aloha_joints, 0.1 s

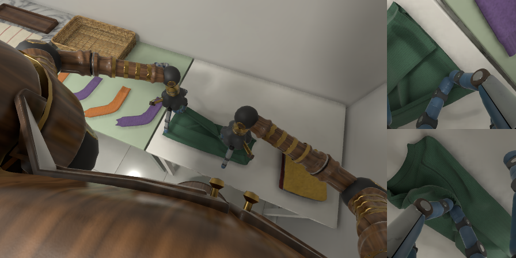R joints 47 44 -112 118 40 -96 -13, 433 -35 72, 0 0 -100, -1 100 0, 0, tips 0 -10 179, 116 0 177, 1 9 179, -124 0 174. L joints 64 72 -124 112 58 -68 -30, 517 296 48, 0 0 -100, 0 100 0, 0, tips 0 8 178, 131 0 169, 0 -8 178, -131 0 169. Torso joints 494. Base. Camera 92 24 915, 38 15 -91, 37 -93 0
[1.114, 1.250, -2.167, 1.950, 1.005, -1.184, -0.517, 0.00, 0.000, 0.008, 0.178, 0.131, 0.000, 0.169, 0.000, -0.008, 0.178, -0.131, 0.000, 0.169, 0.824, 0.770, -1.949, 2.065, 0.706, -1.680, -0.228, 0.00, 0.000, -0.010, 0.179, 0.116, 0.000, 0.177, 0.001, 0.009, 0.179, -0.124, 0.000, 0.174, 0.494, 0.000, 0.000, 0.000]

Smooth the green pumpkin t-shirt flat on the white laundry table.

[1.114, 1.245, -2.172, 1.945, 1.000, -1.181, -0.517, 0.00, 0.000, 0.006, 0.176, 0.131, 0.000, 0.169, 0.000, -0.004, 0.177, -0.131, 0.000, 0.169, 0.833, 0.764, -1.974, 2.051, 0.690, -1.658, -0.230, 0.00, 0.000, 0.016, 0.162, 0.115, 0.000, 0.177, 0.000, -0.027, 0.151, -0.129, 0.000, 0.171, 0.494, 0.000, 0.000, 0.000]
